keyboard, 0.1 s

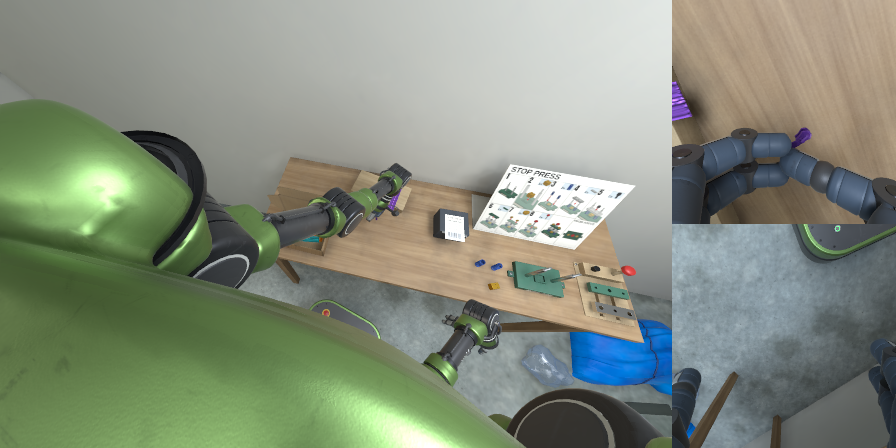R 476 935 -9, 1 100 -1, -68 2 73, 126, tips 0 -75 146, 12 74 147, -12 74 146. L 173 881 470, -1 100 6, -68 4 -73, 0, tips 0 6 128, 12 -4 130, -12 -3 129. Base. Camera 919, 0 90 44, 100 0 0

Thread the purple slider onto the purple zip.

L> d1 q7 l1
